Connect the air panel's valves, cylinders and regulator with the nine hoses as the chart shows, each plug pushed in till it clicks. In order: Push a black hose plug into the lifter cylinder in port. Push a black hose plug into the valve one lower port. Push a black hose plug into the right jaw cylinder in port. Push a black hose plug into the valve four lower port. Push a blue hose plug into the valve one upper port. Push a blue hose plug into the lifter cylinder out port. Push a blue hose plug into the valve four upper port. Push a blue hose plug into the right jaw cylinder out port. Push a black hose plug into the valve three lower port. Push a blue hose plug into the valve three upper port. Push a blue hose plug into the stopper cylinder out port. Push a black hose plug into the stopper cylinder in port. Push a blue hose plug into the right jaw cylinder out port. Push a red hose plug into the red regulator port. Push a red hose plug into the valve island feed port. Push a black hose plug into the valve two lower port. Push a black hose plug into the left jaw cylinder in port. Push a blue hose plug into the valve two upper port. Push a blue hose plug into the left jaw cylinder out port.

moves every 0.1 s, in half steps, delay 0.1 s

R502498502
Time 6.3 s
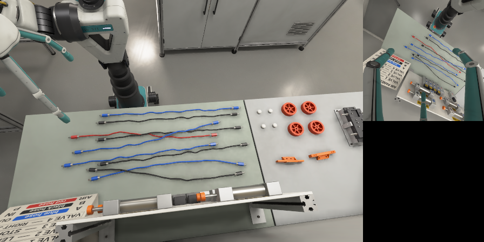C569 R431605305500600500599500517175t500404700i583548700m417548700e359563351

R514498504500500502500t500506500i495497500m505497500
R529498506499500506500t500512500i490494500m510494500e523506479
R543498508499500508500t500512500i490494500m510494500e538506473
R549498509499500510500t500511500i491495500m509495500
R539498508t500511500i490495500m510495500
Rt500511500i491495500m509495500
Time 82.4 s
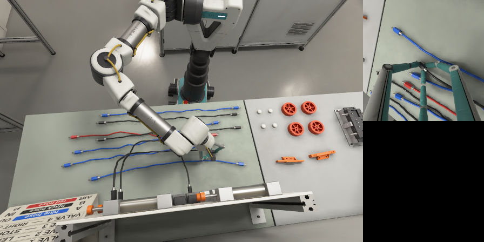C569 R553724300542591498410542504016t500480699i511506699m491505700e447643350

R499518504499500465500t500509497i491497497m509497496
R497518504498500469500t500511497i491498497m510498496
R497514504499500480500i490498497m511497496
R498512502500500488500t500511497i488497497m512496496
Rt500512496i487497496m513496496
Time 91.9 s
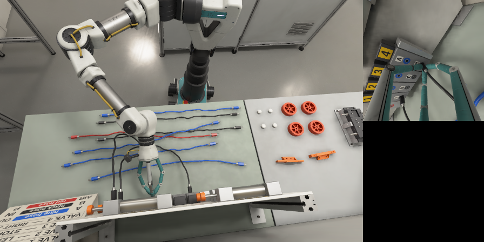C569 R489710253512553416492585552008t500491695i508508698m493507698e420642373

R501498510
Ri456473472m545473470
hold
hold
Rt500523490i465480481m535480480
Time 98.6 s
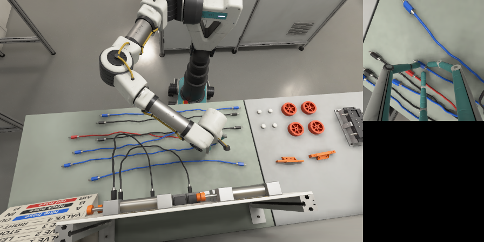C569 R552722309518598503404518479023t500484698i516510699m484509699e461634344

R508512503503498494500t500494503
R506514503504500488500t500492503
R504516503504500484500t500491504
R502516502504500486500t500490504
Rt500494502
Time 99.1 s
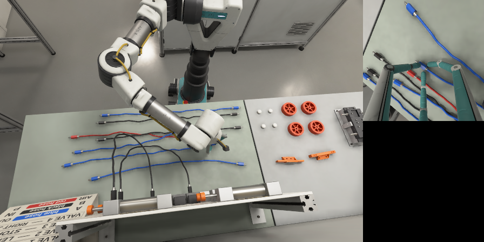C569 R553723309525597505406525479026t500479700i516510699m484509699e457638346

hold
Rt500498501
Rt500499501
Rt500499501
Rt500501500i499499500m501500500
R504510503501500494500t500502499i496497500m504498500
R502514502505500482500
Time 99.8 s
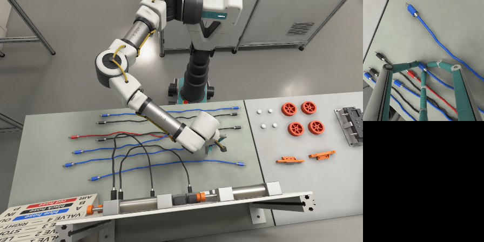C569 R554723309528596506407529479026t500479700i516509699m484509699e456639346

R500516502506500473500i496498500m504498500
R498516502507500467500t500499500i496498500m504498500
R500518502507500465500i496498500m503498500
R500518502507500465500i500501500m499501500
R500520502509500467500t500508498i492497497m508497497
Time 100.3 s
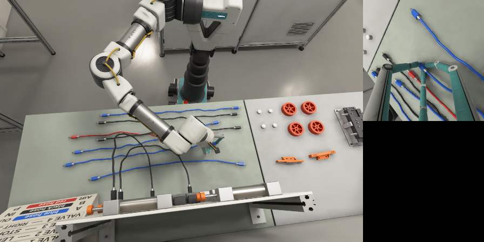C569 R554724309546588510414547480016t500480699i510504699m490504699e446650351

R498518502508500471500t500510497i492498497
R500516502505500479500t500510497i490498498m510498498
R500514502t500511497i489498497m511498497
Rt500511497i488497497m512497497
Rt500513496i487497496m514497496
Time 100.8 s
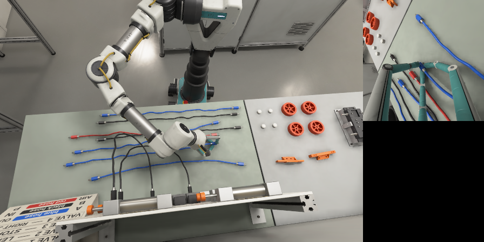C569 R554725309560579513423561482013t500481698i509502697m490502697e441658354

R503506505t500514496i486496496m515497496
R503500505t500515495i484495495m517496495
R503490505t500516495i483494494m518495494
R504478503i481493493m519494493
R502460502t500515495i479491491m520492492
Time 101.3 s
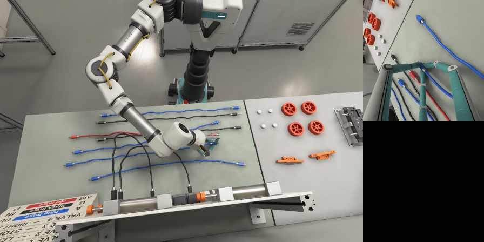C569 R555724309560579513423562483011t500485697i509504698m491504698e441657355

R502442502i476488489m522488490
R502434502t500513495i475487488m523487489e494468501
R502434502t500514495i474486487m525487488e496464499
R502450502t500515495i473486487m526486488
Rt500516495i471486486m528486487
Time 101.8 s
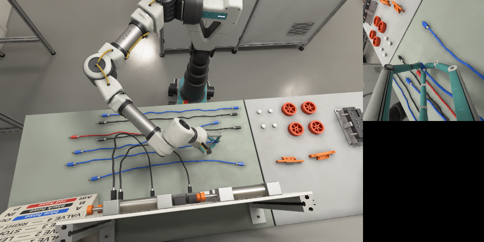C569 R554714309560579513423562483010t500487697i509504698m491505698e440651354

Rt500517494i470485485m529485486
Rt500518493i469484484m530485485
Rt500519493i467484483m532484484
Rt500520493i466483482m533484483
Rt500521492i465483481m534483482
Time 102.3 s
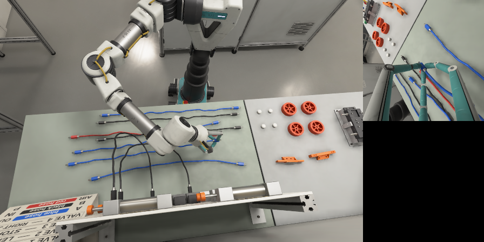C569 R554711309560579513423562483009t500487697i509505698m492505698e440650354

Ri463482480m535482481
Rt500522491i462481478m536481479
Rt500523491i461481478m538481479
Rt500524490i460480476m539480477
Ri458480475m540480476
Rt500525489i457479474m541479475
Rt500526489i456478473m542478474
Rt500527489i455478472m544478473
Ri454477471m545477472
Rt500528488i453477470m546476471
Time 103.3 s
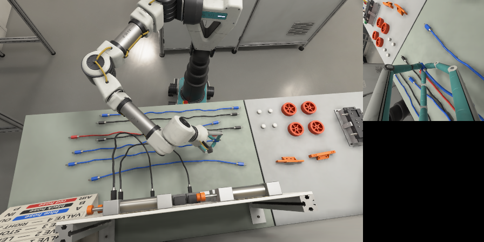C569 R554711309560579513423562483008t500488696i508505698m492506698e440650354

R502496502500506500500i452476469m546476470
R502492500498512498500
R500488500499524496500
R500482500497534491500
R500478498498542490500i451477468m547477470
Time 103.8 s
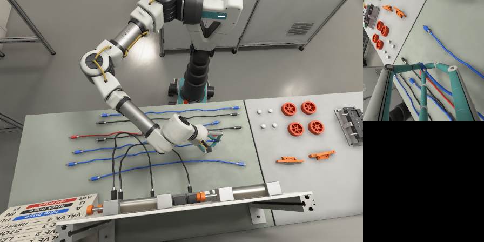C569 R554710308562578508423563488008t500488696i508505698m492506698e437650357

R502478500496546487500
R502476498496548487500
R502476498496548487500
R502474498496548487500
R504476499498548488500
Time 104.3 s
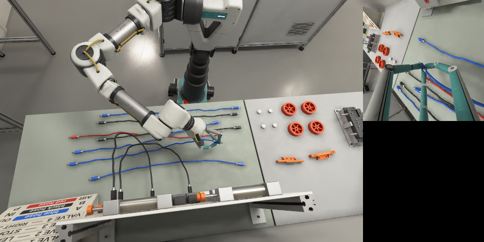C569 R555706306567572485428569511008t500489696i508505698m492506698e429646363

R504476499498548488500e485446516
R506476499498548490500e490440511
R506476499498548490500e501436504
R504478499498550490500t500527489i450478467m548477469e504452501
R505478497498550490500e509468495
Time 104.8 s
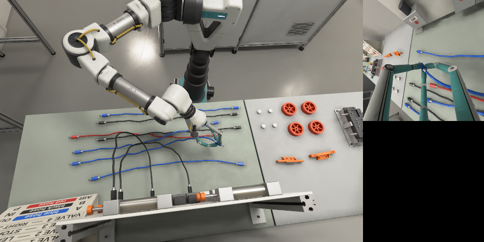C569 R555701304564566461441575531008t500489696i508505698m492506698e428635364

R503478494498550490500e514490490
R498476484496550489500e516502486
R487478468493550491500e514510486
R467480449491550491500e509516491
R447484434487550490500e498524500
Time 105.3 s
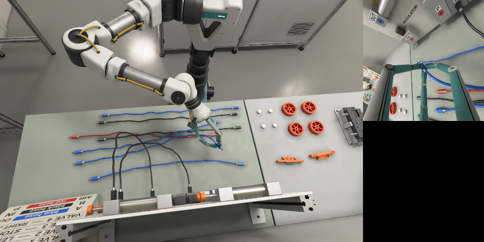C569 R553697299552561440460579546008t500489696i508506698m492506698e431634362

R429488431485550492500t500525489i449477466m548476468e489528506
R419490435485550494500e484528510
R416492441486550496500e489526506
R415492445486550496500e493522503
R423498436488546496500e503524496
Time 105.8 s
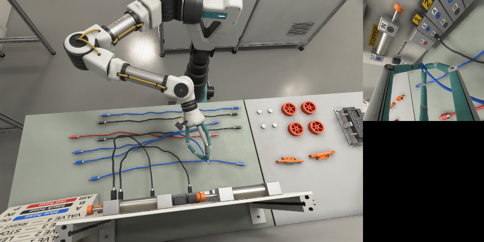C569 R537695284531552421481585549008t500489696i508506698m492506698e430639363

R435508420488542496500e514524486
R456516415492532499500t500525491i449478466m549477468
R479520422
R494516447
hold
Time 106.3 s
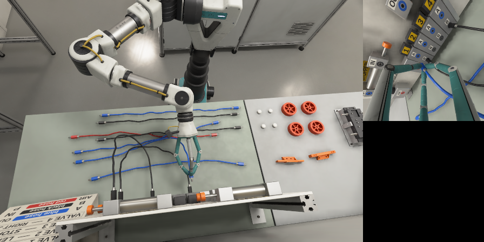C569 R525697268513547413493588547008t500489696i508506698m492506698e434643359

hold
hold
hold
hold
R504498503
